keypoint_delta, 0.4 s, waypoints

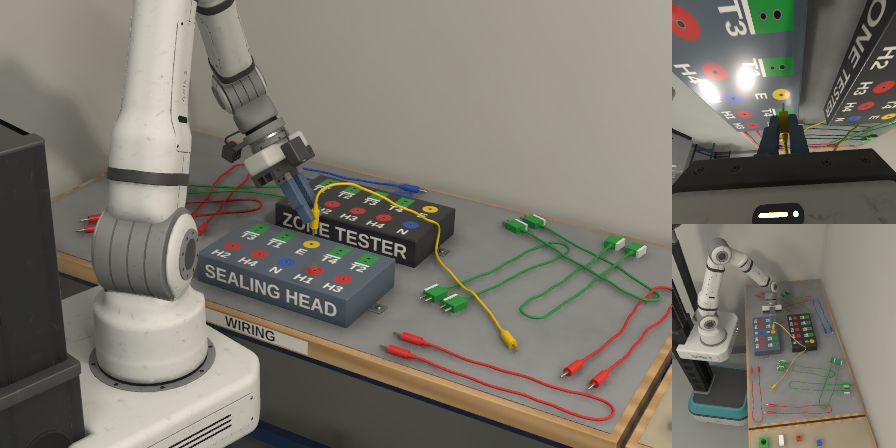R -27 703 1500, 50 81 -30, 50 1 86, 11. Base. Camera 805, 1 43 90, 100 -2 0

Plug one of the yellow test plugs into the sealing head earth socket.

R495506499510499510499498491 B500500500
